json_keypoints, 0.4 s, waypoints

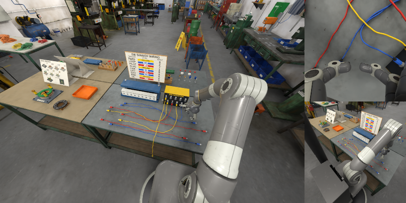R 644 1 87, 5 4 -100, 81 58 6, 18, tips 0 -22 158, 30 125 157, 0 20 160, -30 124 157. Base. Camera 15 179 890, 64 19 -74, 29 -96 0
{"arm": {"points": [637.6, -3.6, 206.9, 628.2, -10.0, 85.9, 659.2, 12.2, 88.4], "thumb": [0.0, -21.8, 157.8], "index": [30.3, 124.9, 156.8], "middle": [0.0, 19.7, 160.1], "ring": [-30.3, 124.4, 157.0]}, "base": [0.0, 0.0, 0.000]}

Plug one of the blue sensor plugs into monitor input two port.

{"arm": {"points": [629.7, -62.9, 189.3, 611.5, -70.0, 69.3, 648.1, -55.8, 69.3], "thumb": [0.0, -21.7, 157.8], "index": [30.3, 124.9, 157.0], "middle": [0.0, 19.7, 160.4], "ring": [-30.3, 125.2, 156.5]}}
